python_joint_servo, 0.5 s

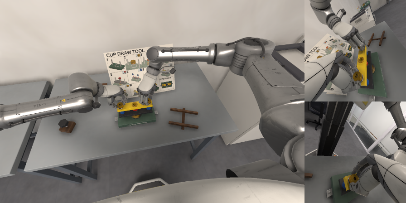R joints 70 43 -76 95 116 -69 -78, 553 -78 993, 0 0 -100, -69 72 0, 23, tips 16 32 134, 25 71 135, 7 72 135, -11 44 67. L joints 54 53 -74 121 51 -48 24, 555 79 993, 0 0 -100, -48 87 0, 21, tips 16 -34 134, 26 -74 135, 6 -69 135, -11 -43 69. Torso joints 865. Base. Camera 130 -14 1555, 59 -12 -80, -20 -98 0
right.servo_j([1.218, 0.752, -1.321, 1.664, 2.021, -1.210, -1.353])
right.gripper.move(0.023)
right.move_thumb(0.016, 0.032, 0.134)
right.move_index(0.025, 0.071, 0.135)
right.move_middle(0.007, 0.072, 0.135)
right.move_ring(-0.011, 0.044, 0.067)
left.servo_j([0.938, 0.927, -1.286, 2.113, 0.882, -0.830, 0.421])
left.gripper.move(0.021)
left.move_thumb(0.016, -0.034, 0.134)
left.move_index(0.026, -0.074, 0.135)
left.move_middle(0.006, -0.069, 0.135)
left.move_ring(-0.011, -0.043, 0.069)
torso.move(0.865)
base.move(0.000, 0.000, 0.000)

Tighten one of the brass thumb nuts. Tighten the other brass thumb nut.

right.servo_j([1.195, 0.901, -1.407, 1.910, 1.744, -0.793, -0.682])
right.gripper.move(0.007)
right.move_thumb(0.021, 0.074, 0.114)
right.move_index(0.022, 0.046, 0.126)
right.move_middle(0.006, 0.050, 0.125)
right.move_ring(-0.011, 0.045, 0.061)
left.servo_j([1.139, 0.918, -1.365, 1.952, 1.615, -0.776, -0.518])
left.gripper.move(0.005)
left.move_thumb(0.021, -0.075, 0.113)
left.move_index(0.023, -0.052, 0.127)
left.move_middle(0.005, -0.050, 0.125)
left.move_ring(-0.011, -0.044, 0.063)
torso.move(0.864)
base.move(0.000, 0.000, -0.001)
